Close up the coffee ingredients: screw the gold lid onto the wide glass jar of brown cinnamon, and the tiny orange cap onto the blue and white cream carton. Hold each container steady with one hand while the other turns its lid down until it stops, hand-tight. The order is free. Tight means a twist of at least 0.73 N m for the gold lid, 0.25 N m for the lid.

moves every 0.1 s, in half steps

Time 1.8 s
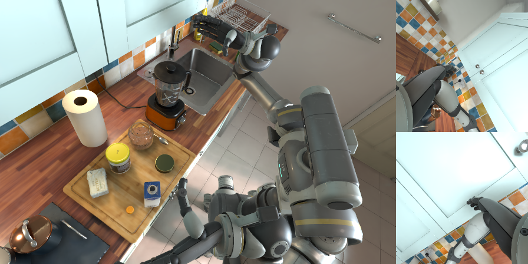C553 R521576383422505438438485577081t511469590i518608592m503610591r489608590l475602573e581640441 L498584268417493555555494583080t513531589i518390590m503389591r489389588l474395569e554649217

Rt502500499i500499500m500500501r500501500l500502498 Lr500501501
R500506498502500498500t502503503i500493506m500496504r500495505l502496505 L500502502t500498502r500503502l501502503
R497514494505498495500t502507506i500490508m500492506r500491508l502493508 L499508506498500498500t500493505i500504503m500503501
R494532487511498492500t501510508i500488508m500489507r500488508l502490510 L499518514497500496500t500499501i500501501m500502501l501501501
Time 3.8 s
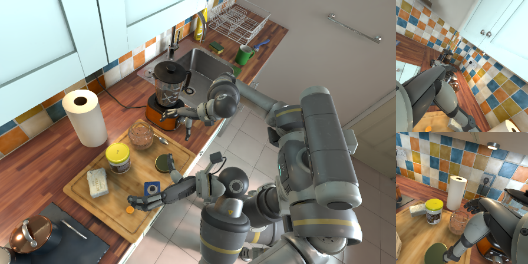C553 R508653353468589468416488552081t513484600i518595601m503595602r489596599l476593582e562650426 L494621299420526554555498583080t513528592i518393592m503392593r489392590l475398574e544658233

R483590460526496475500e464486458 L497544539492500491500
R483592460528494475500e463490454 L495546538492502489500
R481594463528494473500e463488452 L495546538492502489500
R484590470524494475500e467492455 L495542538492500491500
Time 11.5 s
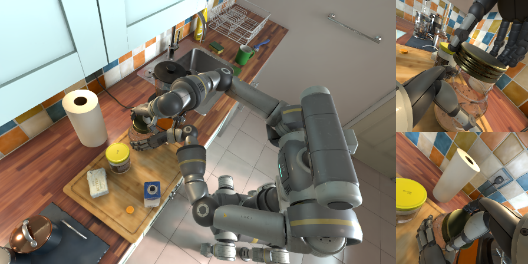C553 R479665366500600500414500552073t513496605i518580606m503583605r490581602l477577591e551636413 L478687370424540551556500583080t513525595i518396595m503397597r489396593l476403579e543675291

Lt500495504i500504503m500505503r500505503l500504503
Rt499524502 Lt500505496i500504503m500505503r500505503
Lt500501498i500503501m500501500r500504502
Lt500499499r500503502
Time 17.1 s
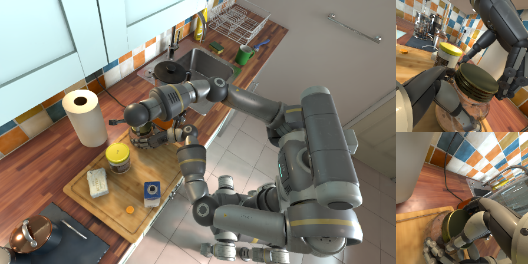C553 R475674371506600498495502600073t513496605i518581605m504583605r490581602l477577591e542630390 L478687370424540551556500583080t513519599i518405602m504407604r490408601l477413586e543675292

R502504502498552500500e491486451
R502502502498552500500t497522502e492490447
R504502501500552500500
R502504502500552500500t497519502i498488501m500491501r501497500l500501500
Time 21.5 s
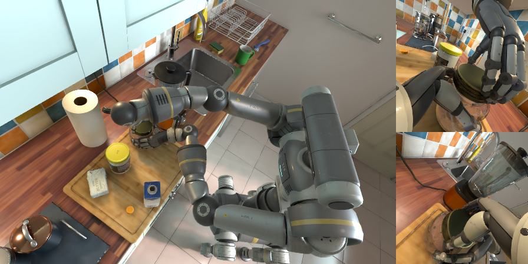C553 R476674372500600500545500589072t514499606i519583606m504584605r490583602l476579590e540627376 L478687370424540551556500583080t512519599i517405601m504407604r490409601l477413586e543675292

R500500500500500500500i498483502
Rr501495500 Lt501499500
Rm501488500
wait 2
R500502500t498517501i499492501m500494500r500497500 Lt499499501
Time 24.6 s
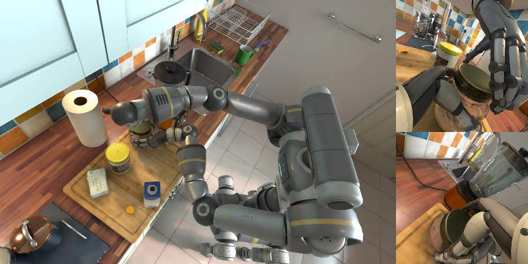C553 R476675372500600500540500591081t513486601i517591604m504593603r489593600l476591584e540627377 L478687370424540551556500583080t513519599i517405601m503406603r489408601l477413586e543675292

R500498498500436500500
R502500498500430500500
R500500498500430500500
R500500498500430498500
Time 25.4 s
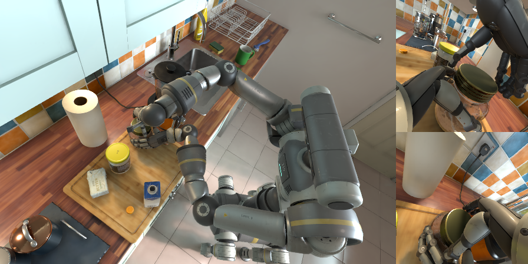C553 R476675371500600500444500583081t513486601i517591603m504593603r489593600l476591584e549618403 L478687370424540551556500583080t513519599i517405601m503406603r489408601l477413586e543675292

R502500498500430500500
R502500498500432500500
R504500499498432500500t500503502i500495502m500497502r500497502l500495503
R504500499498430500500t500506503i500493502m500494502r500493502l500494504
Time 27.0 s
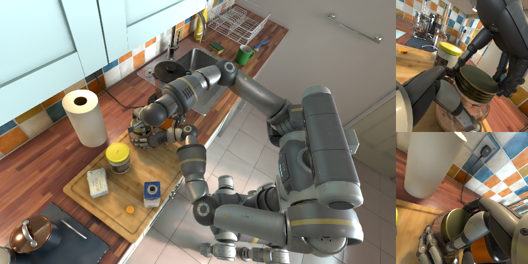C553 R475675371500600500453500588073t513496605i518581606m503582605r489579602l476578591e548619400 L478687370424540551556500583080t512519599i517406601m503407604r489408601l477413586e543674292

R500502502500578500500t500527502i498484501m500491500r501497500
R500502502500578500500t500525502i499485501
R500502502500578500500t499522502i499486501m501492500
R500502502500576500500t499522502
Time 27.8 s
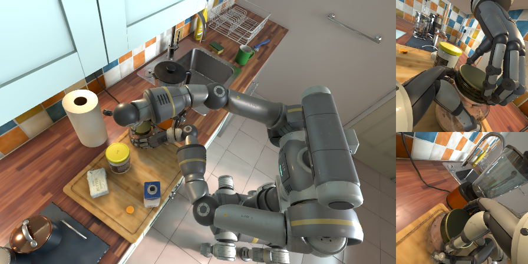C553 R476675372500600500537500593074t514495605i518581605m504582605r490580602l476577591e540627379 L478687370424540551556500583080t512519599i517406601m503407604r489408601l477413586e543674292

hold
R500500500500500500500t498520502i498487501m500493500
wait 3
Rt498512502i499492501m500496500r500498500
R500502498500496500500t500502500i500499500m500499500r500499500
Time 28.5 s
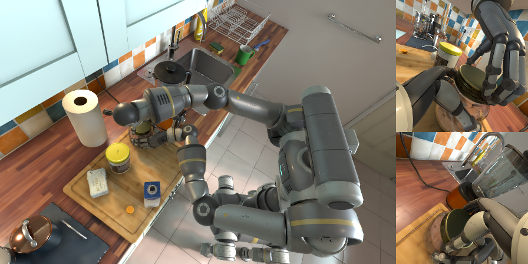C553 R476675372500600500538500593075t514495605i518581605m504583605r490580602l476577591e540627378 L478687370424540551556500583080t512519599i517406601m503407604r489408601l477413586e543675292

R498502498t500499500i500501500m500501500r500501500
Rl500501500
Rt499500500i500501500m500501500r500502500l500502499
Rt499500500m500501500l500502499
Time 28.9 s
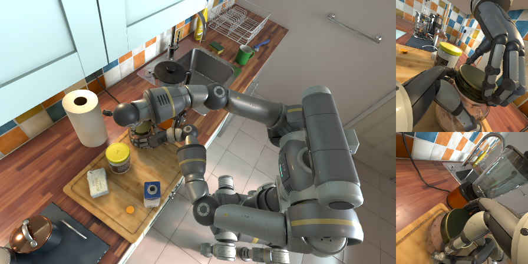C553 R475675372500600500537500593079t514492604i519583605m504584605r490581602l476578591e540627378 L478687370424540551556500583080t512519599i517406601m503407604r489408601l477413586e543674292

Rt500497499i500503500m500504500r500504500l500504498
R500500500t499492497i499510498m500509499r500509499l500507497
Rt499492496i499510497r500511498l500511495
Rt499495498i499506498l500510495
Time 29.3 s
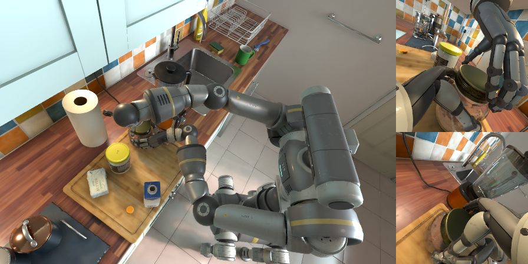C553 R475676372500600500536500593081t514487602i518591603m504592604r490589601l477583589e540627379 L478687370424540551556500583080t512519599i517406601m503407604r489408601l477413586e543674292

Rt499499499i500501499
Rl500504498
Rt500501500r500501500l499503498
Rl499503498
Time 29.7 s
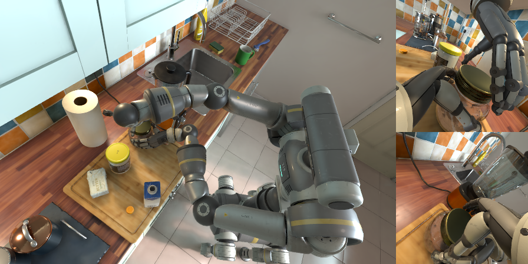C553 R475675372500600500536500593081t513486601i518592602m504593604r489593600l477589585e540627379 L478687370424540551556500583080t512519599i517406601m503407604r489408601l477413586e543674292

R500500500500488500500
R498500498500458500500l500502499
R500500498500432500500
R502500498500424500500
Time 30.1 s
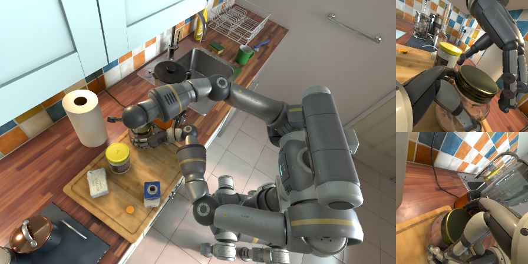C553 R475675372500600500502500600081t513486601i518592602m504593604r489594600l476591584e542624386 L478687370424540551556500583080t512519599i517406601m503407604r489408601l477413586e543674292

R501500496500422500500
R499500496500422500500
R502500498500422500500
R502500498500424500500
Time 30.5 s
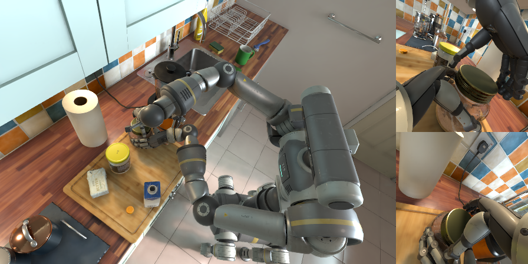C553 R475675371500600500453500589081t513486601i518592602m504593604r489594600l476591584e547619400 L478687370424540551556500583080t512519599i517406601m503407604r489408601l477413586e543674292

R503500495500424500500
R502500498500424500500
R502498498498422500500t500502501i500498501m499496501r500497502l500496503
R504500499498422500500t499505502i500495502m499494501r500494502l500494504
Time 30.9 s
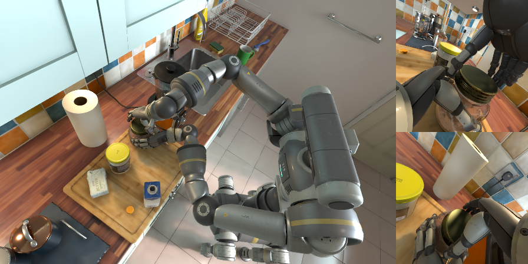C553 R476675370500600500410500543081t513487602i518592603m504592604r490593601l476589585e554619413 L478687370424540551556500583080t512519599i517406601m503407604r489408601l477413586e543675292

R504500499500434500500t499508503i500492503r500490502
R502502500500464500500t500509502i500491502m500496500r500494500
Rm500495500r500495500l500497502
Rt500499500i500497501m500499501r500497500
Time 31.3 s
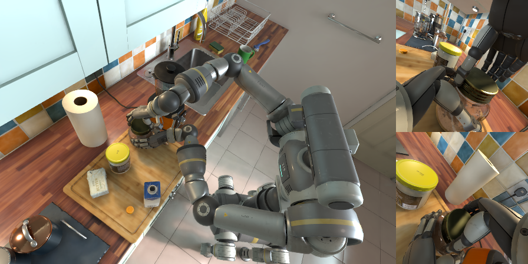C553 R476676370500600500402500521077t513495604i518583605m503585605r490584602l476584588e558621419 L478687370424540551556500583080t512519599i517406601m503407604r489408601l477413586e543675292

R500500500500512500500t500512502i499490502m500495501r500495500l500496502
R498500500500540500500t501529501i499481502m500491501e483488473
R496502501500566498500t502545497i499473501m500487500 L500500500
R496502503500576500500t502546494i499472500m500486500r500492501 L502500502
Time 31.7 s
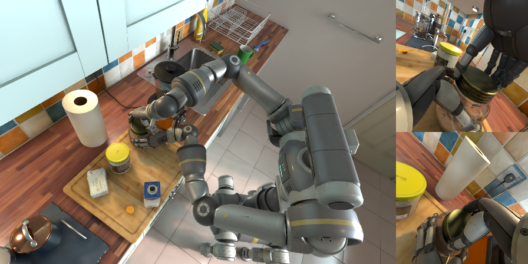C553 R476675370500600499414500552072t513499605i518582606m503584606r489582602l476581589e555619414 L478687370424540551556500583080t512519599i517406602m503407604r489408601l477413586e543675292

R497502505502576500500t502547494i499470499m501482499r501491501l500499500 Lt501491503i500504501m500502500r501501500
R499502504502576500500t502550493i498467497m501481498l501496501 L503500504t501475506i500512504m500507501r501503501
R498502502500570500500l501496502 Lt502458505i500521505m500513502r501506502
R500504500500554500500t501551493 Lt503451502i500527505m500516502r500507502
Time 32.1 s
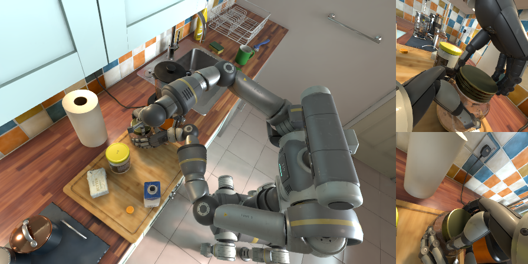C553 R475676371499600500452499588071t514498605i519581605m503583605r489581602l477577591e548619402 L478687371424540551556500583080t513515601i518406602m503407603r490409602l477413586e544675292

R504506499500542498500 Lm500517502r500508502
R504508499500538498500 Lt502450500i499529506m500519502r500508502l500502501
R504510499500536498500
R504510497498534498500
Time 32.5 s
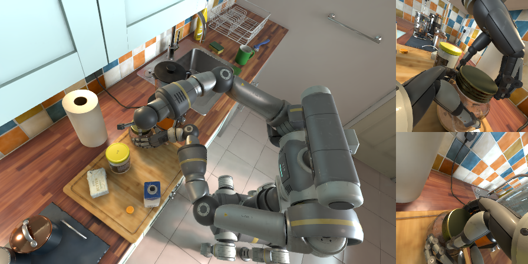C553 R475676371500600501478499597071t514499606i519581605m504584605r490581602l477576591e545621395 L479687371424540552556500583080t512514601i518407602m503408604r489409602l477415587e544675292

R504510497498532500500t500550493
R504510497500532500500
R504508497500532498500 L494502499
R504508497498530498500
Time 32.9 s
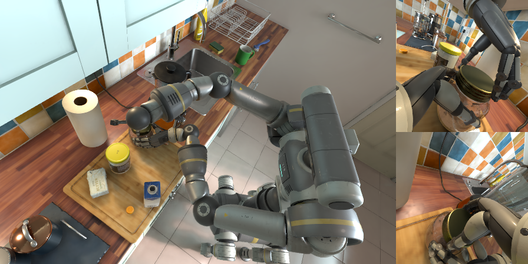C553 R475676372499600501500499600071t510499605i521581605m505584605r490582602l477576591e543623389 L479687371425540552557500582080t512513602i518406602m503407604r489408602l477415587e544675292

R506510499498528498500 Lt503451499m501520502r500510502
R506510499498530498500t506550493
R506510497497530496500t509550494m498480499
R506510497497528496500t513549494 Lt505452499
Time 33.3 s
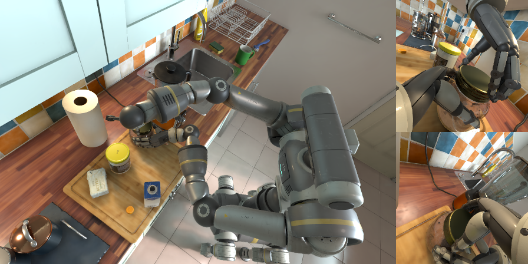C553 R475676372499600501518499598070t502499604i523579605m507585605r491584602l477577591e542625384 L480687371426540554558500581080t511513602i519406602m503406604r489408601l477415587e543675291

R508510497498526498500t517549494m496479499
Rt512551493i494470497m496481499r498492501
hold
Lt507452499m500521501r500511503
hold
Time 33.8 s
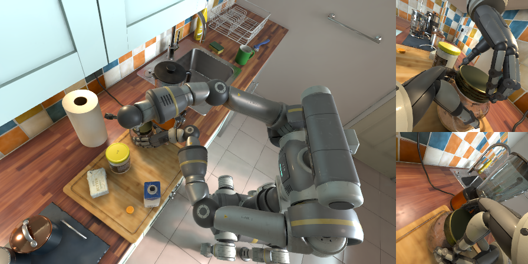C553 R475676372499600501524499597069t499500604i525579605m508585605r491584602l477577591e541626382 L480687371426540554559500581080t511513602i519406602m503406604r489408601l477415587e543675291

R506508497497504496500 L491504497t504471504i498518505m500513502r500507502
R502504500497494496500 L496502499t500495501i500503501m500502500r500501500
R500500502498490498500t508531501i495482500m497488500r500495501 L498500500t499500500i500499500m500499500r500499499l500499500
R502498502t501505501i500497500m500498500r501499500 L498500502t499501500l500499499
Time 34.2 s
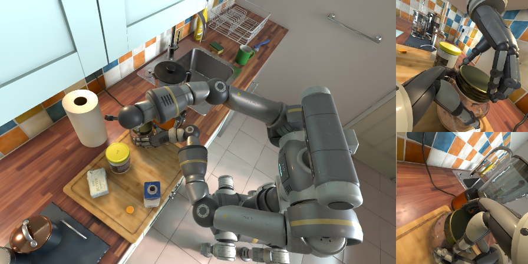C553 R475676372500600501519499598070t500500604i523579605m507585605r489584602l477577591e541626384 L480687371425540553558500581080t511515601i519404601m503405604r489407601l477415587e543675291

R502498502t499500500i502500500m502501500r501501500l500501500 Li500500499m500499499r500499499l500498499
R500498500498502498500t498500500i501500500r501501500 L500500500t501499501i500500499m500499499r500499499l500499499
Rt498501500i500501500m500501500r500502500l500502499 Lt501501500i500496497m500496497r500496498l500495497
Rt499502500m500501500l500502499 Lt501506496i499493495m500494495r500493496l499490493
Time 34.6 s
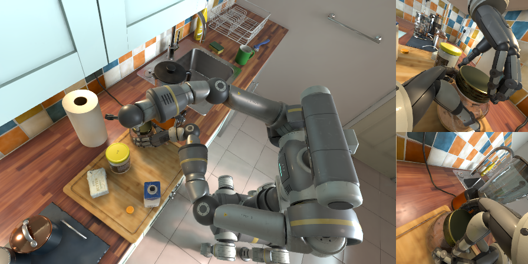C553 R475675372500600500519500598076t500496603i525581605m509587605r490586602l477577591e541625384 L480686371424540551556500583080t510517600i519404600m503403603r489405600l477414587e544675292

Rt499500499i500504500m500504499r500504500l500505498 Lt502507495i499492495m500492494r500491494l498486490
Rt505492498i497510499m498508498r500507499l500509496 Lt502510492i499492493m500491492r501492494l498486488
Rt511484495i494515495m496510496r500509497l499513493 Lt501508493i499491493m500490492r501492494
Rt511487496i494510496m496507497r499507497l500509495 Lm500494494r500493494
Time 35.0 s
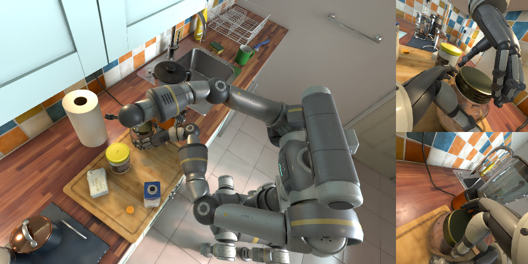C553 R475675372500600500519500598081t504490602i523590604m507594603r490592601l477585588e541625384 L480686371424540551556500583080t513527593i518394593m503393594r490395593l475399575e544675293

Rt508494498m497502499l500506496 Li499497498m500498498r500496496l499496495
Ri498501499 Li500501501m500501501r500499499
Rl500503498 Li500503502m500502502l500499498
R500500500i499500500m499499500l499504497 Lt500499500l500500499
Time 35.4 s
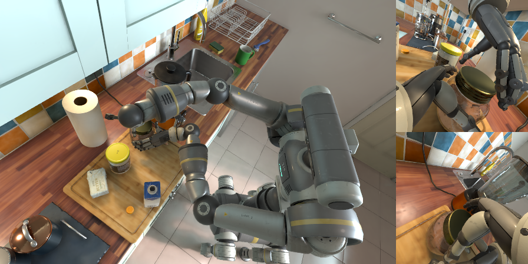C553 R475675372500600500519500598081t512484600i519595601m504596602r489596599l478589585e541625384 L480686371424540551556500583080t513529591i518392591m503391593r490391590l475397572e544675293

R500498500 L502500498l500500501
R500496500t501500500l499503498 L507496495l500499499
R500492500l499503498 L516492489
R500484500 L527486483
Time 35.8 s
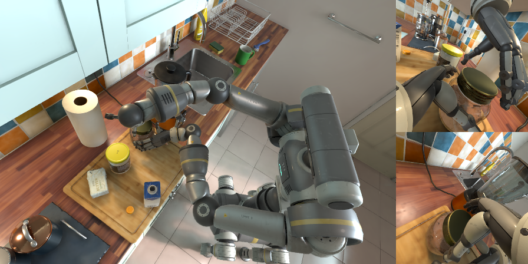C553 R475675372500600500519500598081t512484600i518595601m503595602r489596599l477591584e541625384 L481686370424540551556500583080t513528591i518393592m503392594r490392590l475397572e544675291

R500472500 L536480475
R500458500 L547474467e505520469
R500454500 L550472464e506522468
R502462500 L544476472e506518477
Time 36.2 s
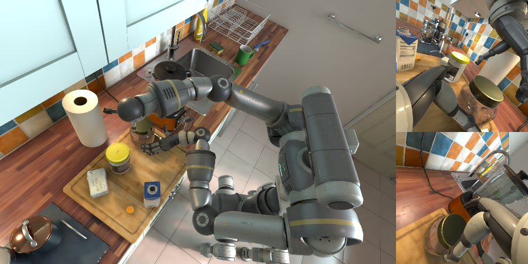C553 R475666372500600500519500598081t513484600i518595601m503595602r489596599l476593582e542621383 L491680364424540551556500583080t513528591i518393592m503392594r490392590l475396572e544679285

R500474500 L529482481e508516486
L513492492
hold
hold
